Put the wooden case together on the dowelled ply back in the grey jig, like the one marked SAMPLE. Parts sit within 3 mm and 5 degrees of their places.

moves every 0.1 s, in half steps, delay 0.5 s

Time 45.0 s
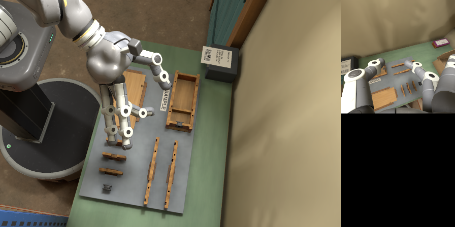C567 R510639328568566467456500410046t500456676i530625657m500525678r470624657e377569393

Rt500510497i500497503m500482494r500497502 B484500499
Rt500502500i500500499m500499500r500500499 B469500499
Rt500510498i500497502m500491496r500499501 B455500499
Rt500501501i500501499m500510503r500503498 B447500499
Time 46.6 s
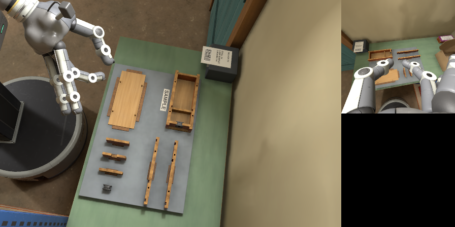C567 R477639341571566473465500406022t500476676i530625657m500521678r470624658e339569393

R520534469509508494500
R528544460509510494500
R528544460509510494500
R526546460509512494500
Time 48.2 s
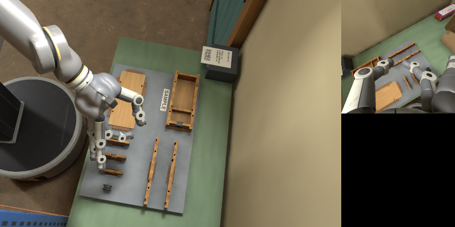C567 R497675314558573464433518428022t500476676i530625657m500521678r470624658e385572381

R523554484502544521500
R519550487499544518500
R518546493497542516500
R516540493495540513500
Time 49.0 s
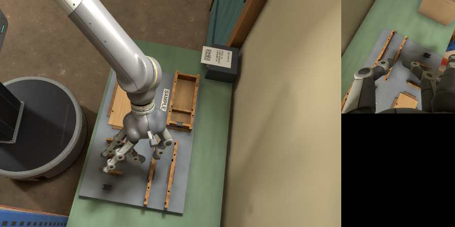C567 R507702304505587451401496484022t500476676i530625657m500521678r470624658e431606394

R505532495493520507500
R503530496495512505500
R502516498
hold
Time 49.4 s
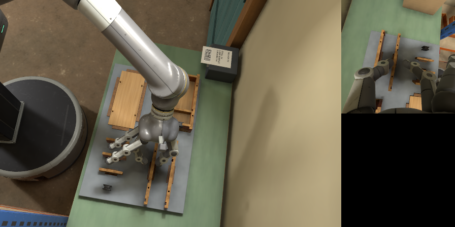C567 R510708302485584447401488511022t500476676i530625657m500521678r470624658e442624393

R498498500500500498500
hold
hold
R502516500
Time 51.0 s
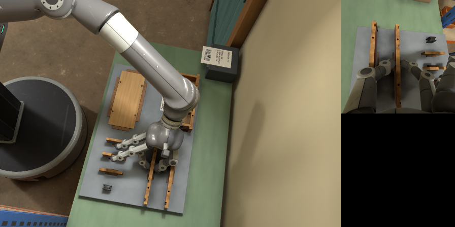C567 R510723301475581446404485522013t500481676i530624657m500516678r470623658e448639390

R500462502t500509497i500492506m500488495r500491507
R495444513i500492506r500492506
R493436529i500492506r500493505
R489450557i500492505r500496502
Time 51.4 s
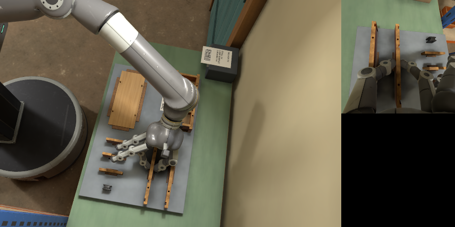C567 R510723301475581446404485522007t500483675i530621660m500513677r470620661e448639390

R483472580500500500500i500492505r500498501
R481490592498500500500i500492505r500498501
R480496596498500500500i500492505r500495503
R480500596
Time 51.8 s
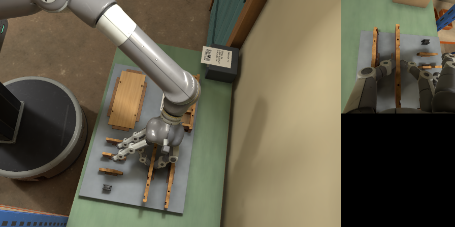C567 R510713304476581446403486522006t500483675i530612667m500513677r470610669e446632393

R480500596500500500500e468474561
R480500596498500500500r500497502
R480500596
R478500596500502500500
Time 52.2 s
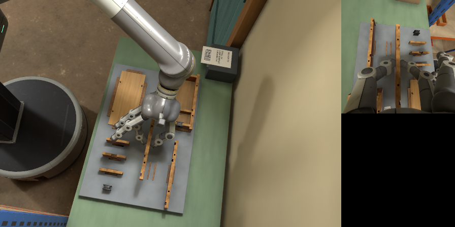C567 R506709323477581446403487521006t500483675i530603673m500513677r470606671e440624409

R479502592r500500499
R482512584500500500500
R485526572498500500500
R490536543r500496502
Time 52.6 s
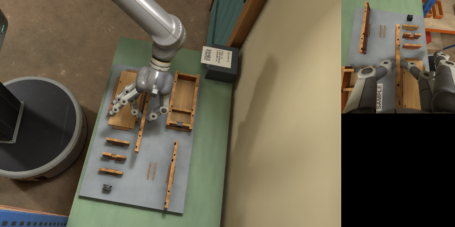C567 R501709345478580445403488521006t500483675i530599675m500513677r470602674e433620423

R495540513r500494503e504532523
R500528498502500500500e508528514
R502514500
R500504500
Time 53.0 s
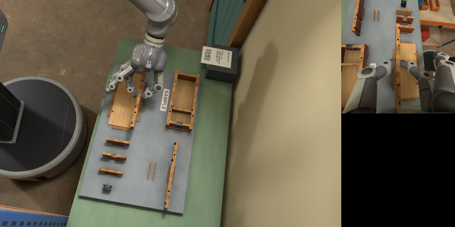C567 R497712363479580444403489521006t500483675i530599675m500513677r470601673e426619434

R500502500
R500502500
hold
hold
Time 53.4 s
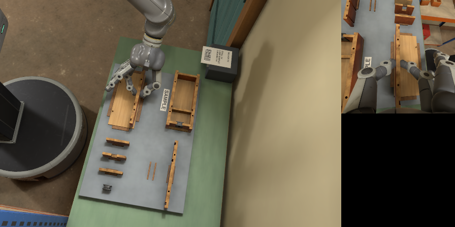C567 R497718365478580444403489522006t500483675i530599675m500513677r470596676e427624437

hold
hold
R500502500
R502506498500498502500
R502508498
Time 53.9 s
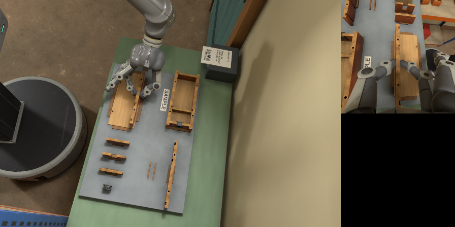C567 R497718365479580444403489521006t500483675i530599675m500513677r470596676e427624437

R500510500
R500512500
R500514500
hold
R498502500
hold
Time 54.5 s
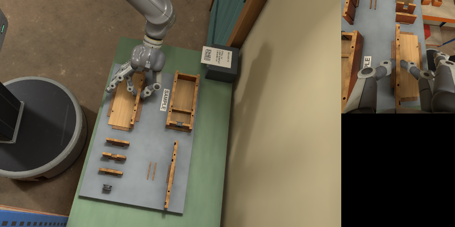C567 R497720365478580444403488521006t500483675i530599675m500513677r470596676e428625437

hold
hold
R500500500t500504499m500494498
R500502500t500499500m500499500
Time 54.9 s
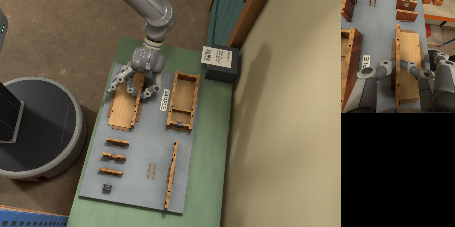C567 R497722365478580444403488521006t500483675i530599675m500513677r470596676e428626437

Rt500498500m500501500
R500498500t500497500m500503500
R500482498t500497500m500503500
R501462494502494500500t500501500m500500499
R505452483504478501500t500497500i500507496m500504500r500508496
R510456469506460499500t500497500i500514491m500505501r500517490
R514474456508444499500t500496500i500515491r500519489
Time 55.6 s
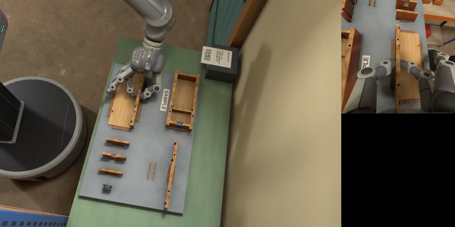C567 R497722365478580444403488521010t500482676i530599675m500514677r470596676e428626438

R516490448508434501500i500514490r500518488
R516500444509432504500i500513490r500514490
R518500444509430504500i500510492m500501500r500509492
R518500444509432504500i500507494r500506495e484428397
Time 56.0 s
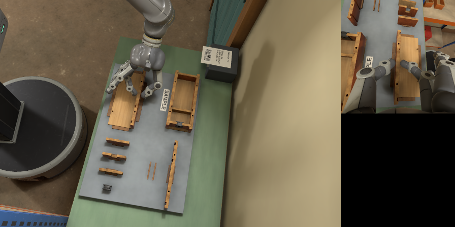C567 R498714362485581444401488509014t500480676i530602674m500517677r470599675e424617436

R518498446509434506500e488440390
R517498450507438505500i500501499e490456399
R515498452505442505500i500503497e492468403
R515498454505444505500e494478403
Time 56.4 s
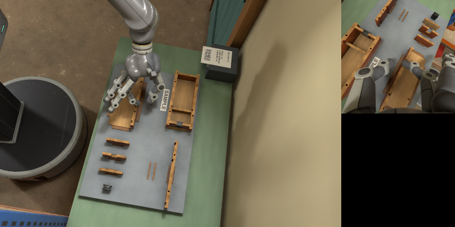C567 R502712351510585448409486460021t500477676i530619662m500520678r470620661e419602423

R517498454505446507500e494486403
R516498456503448507500e495492406
R516500456503448507500e498500412
R516500456503448507500e500506414
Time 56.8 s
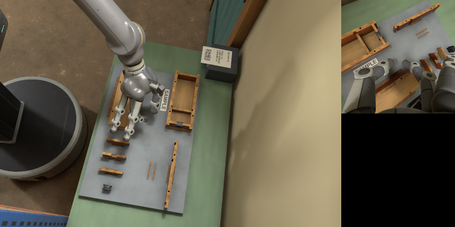C567 R507713340528588463440486422021t500477676i530622660m500521678r470625657e417592401

R517500454503446507500e500512411
R519500451501442508500e499520404
R520500447501436508500e504532403
R523500443499432508500e509542408
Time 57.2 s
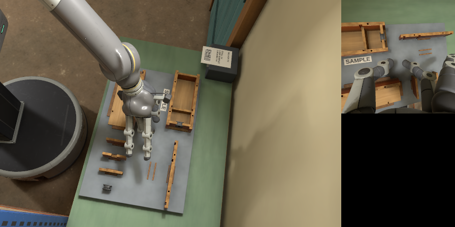C567 R510712331535591477477485404021t500477676i530622659m500521678r470624657e417590382

R523500441497432508500e514552415
R523500441494432509500e518560422
R523500443495432507500e523568431
R522500445493432505500
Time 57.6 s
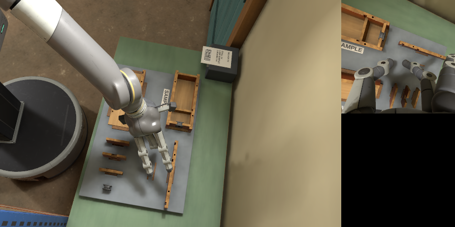C567 R514712321536593493520484403022t500477676i530622659m500521678r470624657e417595363

R522502447491432504500
R521502451491438502500
R520504459494448501500
R513512472496464501500
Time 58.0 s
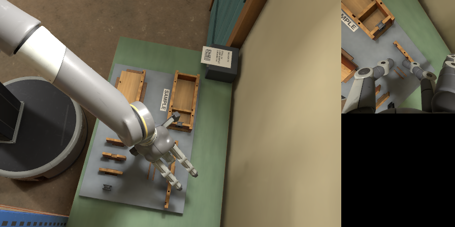C567 R519712309529595507567485428022t500477676i530622659m500521678r470624657e421607346

R507522485496480499500
R503518494498492500500
hold
hold
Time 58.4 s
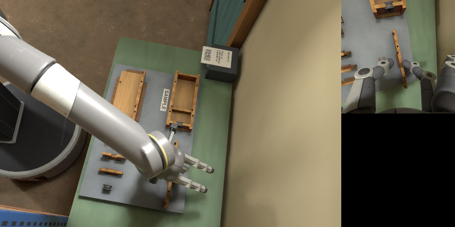C567 R524712298521597514594484469022t500477676i530622659m500521678r470624657e427626337

hold
hold
hold
R502512500
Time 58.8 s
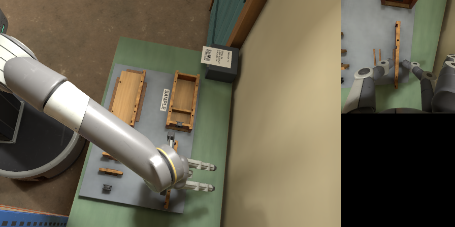C567 R525716295518597515597485482022t500477676i530622659m500521678r470624657e429632335

R504526503
R504532503
R502530502t500504500i500502498m500496500
R500520500t500505500m500495500
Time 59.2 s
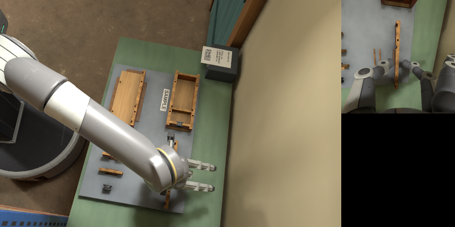C567 R525716295518597515597484482022t500477676i530622659m500521678r470624657e429632335

R500510500
Rt500502500i500503497m500499500
Rt500503499i500503498m500495498r500499500
R500500500t500502500i500504497m500498500r500500499
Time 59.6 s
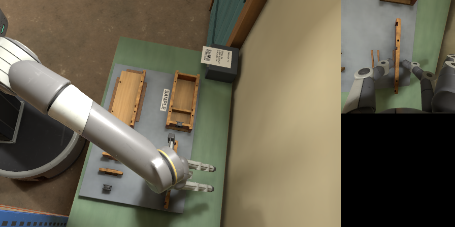C567 R526722295518597515597484482021t500477676i530622659m500521678r470624657e430634335

Rt500503499i500503497m500496499r500500499
Rt500505498i500498502m500492497r500495504
R500496500t500508497i500492506m500487495
R500480500i500491507m500488495r500492506
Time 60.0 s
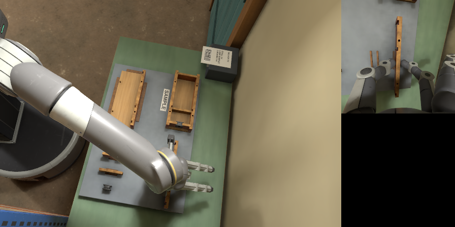C567 R526723295518597515597484482012t500481676i530621660m500516678r470624658e430635335

R498458502500502498500t500508497i500492506r500492506
R494438509500510498500i500492506m500489496r500492506
R489432516500520500500t500508497i500492505r500492505
R480454529500534502500i500492505r500492505
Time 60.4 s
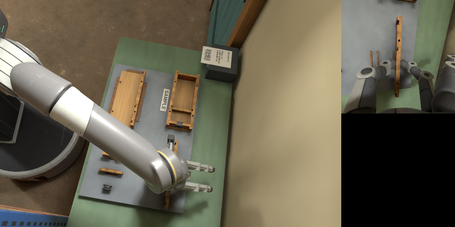C567 R526723295518597515597484482007t500483675i530620661m500513677r470620660e430635335

R472484540500548502500i500493504r500492505
R467498549500556502500i500493504m500488495r500493504
R464498552500564502500i500493504r500493504
R461498556500568500500r500493504
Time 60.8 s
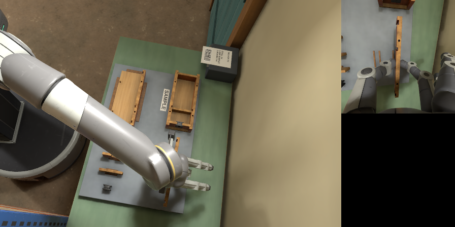C567 R525711297520597513595483475007t500483675i530610669m500513677r470611667e427625337

R461498556502568500500
R461500556502568502500i500498501r500494503
R464500554502568502500
R463500556500568502500
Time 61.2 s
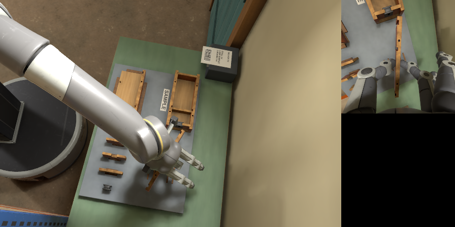C567 R518709306523597504577484438006t500483675i530601673m500513677r470602672e422606349

R463500556500570502500
R465500557502570502500
R465500555502568502500
R464500554500568502500
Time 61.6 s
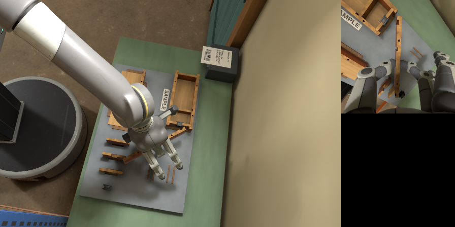C567 R509709318522597493535485407006t500483675i530598675m500513677r470596675e418595365

R465500557500568500500
R465500557502568500500
R465500555502568502500
R466500553500568502500
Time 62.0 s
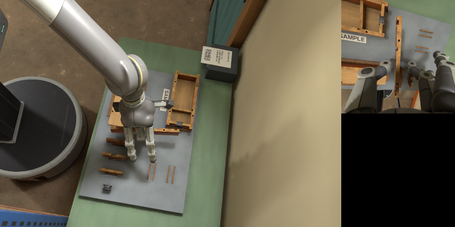C567 R501709330515597484483486402006t500483675i530598675m500513677r470595676e417590382

R465500555500568502500
R464502554502570502500
R464502552500570500500e496506542
R466500551500568500500e493506539
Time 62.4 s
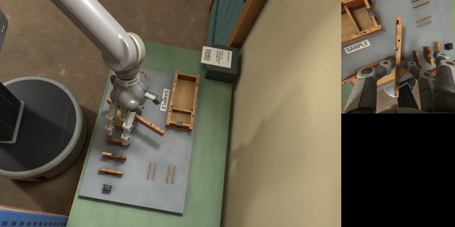C567 R493709342506598479436487424006t500483675i530598675m500513677r470595676e415589397

R464500550500566500500e495508540
R469508547500560502500
R475518538500550502500
R483530523502532500500
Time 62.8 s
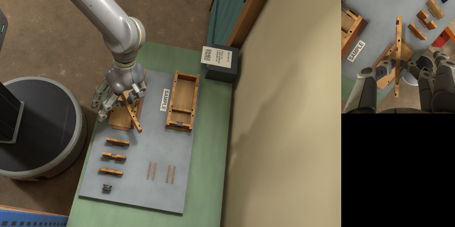C567 R485709354495598479406488467006t500483675i530598675m500513677r470595676e414590408

R492540509502512500500
R498534500
R502518500
R500506500
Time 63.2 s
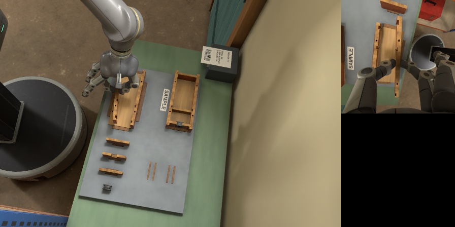C567 R478711364486598483401488512006t500483675i530598675m500513677r470595676e413593417

R500502500
R500502500
hold
hold
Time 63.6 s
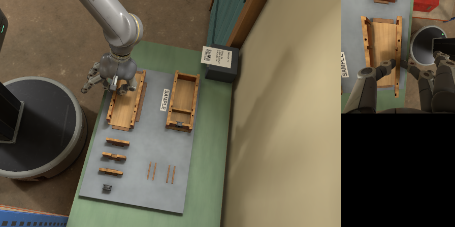C567 R477718365485598485402488517006t500483675i530598675m500513677r470595676e416596418

hold
hold
R500502500
R498506500500502498500
R498508500
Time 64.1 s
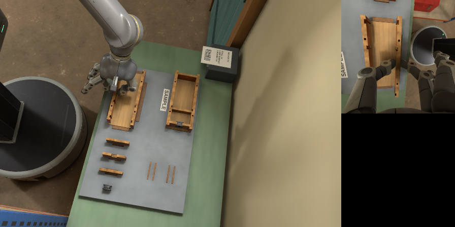C567 R477718365485598485402488517006t500483675i530598675m500513677r470595676e416596418

R500508500
R500512500
R500514500
hold
R500502500
hold
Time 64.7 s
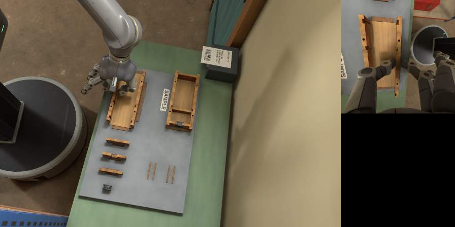C567 R476720365486598485402489518006t500483675i530598675m500513677r470595676e417596418

hold
hold
R500502500t500504499m500494498
Rt500499500m500499500
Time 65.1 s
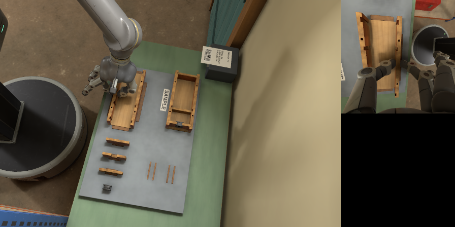C567 R477722365486598485402489518006t500483675i530598675m500513677r470595676e417597418

R500502500t500498500m500501500
R500498500t500497500m500503500
R500480498500498500500t500497500m500503500
R499460492498492500500t500501500m500500499
R502456470496476501500t500501500m500500499
R504464446492456501500t500501500i500512493m500501500r500513493
R508482426490442498500t500499500i500516490m500503501r500520489
R505494418489434496500i500516490
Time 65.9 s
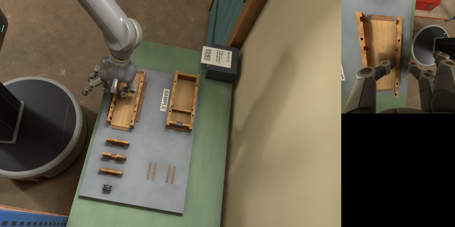C567 R477720365486598485402489517012t500480675i530598675m500515677r470595676e417596418

R504498413489430496500i500515489m500502501r500515490
R504500413489430494500i500512491r500512491
R505500416491434492500i500509493
R504500421492438490500r500506495
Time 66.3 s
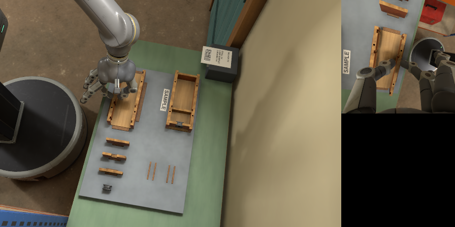C567 R478713354492597477401489488012t500481675i530606671m500516677r470605671e413591414

R503500431494446491500i500502498
R503500442496454491500e480484433
R504500448497460493500r500501499e483490438
R503500452497462493500i500503497e482492434
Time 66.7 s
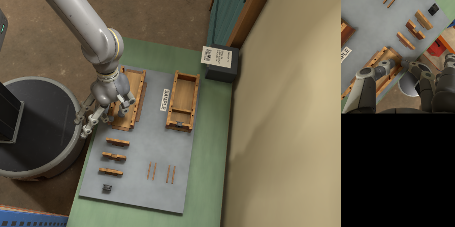C567 R479713335510595470420490440015t500480675i530623659m500518678r470622659e409585401

R501500451498464491500e479492429
R501500453499466494500e479496427
R502500458499466494500e479500429
R502508466499472494500
